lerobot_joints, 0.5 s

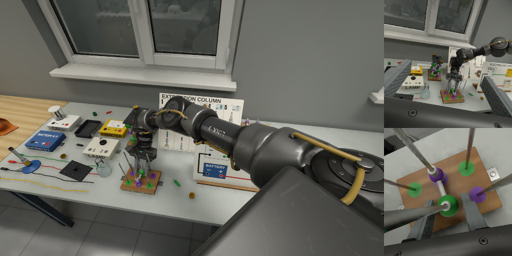R joints 76 4 -135 34 -38 56 -160, 599 -133 47, -29 42 -86, 83 55 -1, 41. L joints 20 60 6 113 -51 29 -111, 510 320 454, 44 -89 -7, -90 -44 0, 110. Torso joints 823. Base. Head -38 44. Camera 115 -50 743, 57 -44 -69, -61 -79 0
{"right_j1.pos": 76.4, "right_j2.pos": 4.1, "right_j3.pos": -135.3, "right_j4.pos": 34.3, "right_j5.pos": -38.2, "right_j6.pos": 56.3, "right_j7.pos": -159.9, "right_grip.pos": 37, "left_j1.pos": 19.7, "left_j2.pos": 59.8, "left_j3.pos": 6.4, "left_j4.pos": 112.6, "left_j5.pos": -50.8, "left_j6.pos": 29.4, "left_j7.pos": -110.5, "left_grip.pos": 100, "t1.pos": 822.7, "forward.pos": 0.0, "left.pos": 0.0, "turn_left.pos": 0.0, "pan.pos": -37.9, "tilt.pos": 44.0}

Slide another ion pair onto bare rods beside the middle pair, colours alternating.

{"right_j1.pos": 89.8, "right_j2.pos": 12.0, "right_j3.pos": -127.8, "right_j4.pos": 54.9, "right_j5.pos": -46.0, "right_j6.pos": 49.7, "right_j7.pos": -157.4, "right_grip.pos": 37, "left_j1.pos": 19.6, "left_j2.pos": 59.8, "left_j3.pos": 6.4, "left_j4.pos": 112.6, "left_j5.pos": -50.7, "left_j6.pos": 29.4, "left_j7.pos": -110.6, "left_grip.pos": 100, "t1.pos": 822.8, "forward.pos": 0.3, "left.pos": 0.0, "turn_left.pos": 0.0, "pan.pos": -37.8, "tilt.pos": 44.0}
